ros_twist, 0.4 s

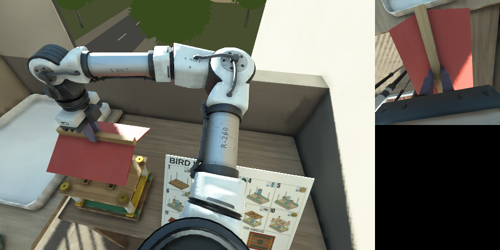R 561 313 311, 1 1 -100, 100 -9 1, 17. Base. Camera 250 7 711, 68 6 -73, 9 -100 0

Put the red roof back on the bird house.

twist: {linear: {x: -0.095, y: 0.007, z: -0.044}, angular: {x: 0.00, y: 0.00, z: 0.00}}
gripper: {position: 0.000}
cmd_vel: {linear: {x: 0.000, y: 0.000}, angular: {z: 0.000}}
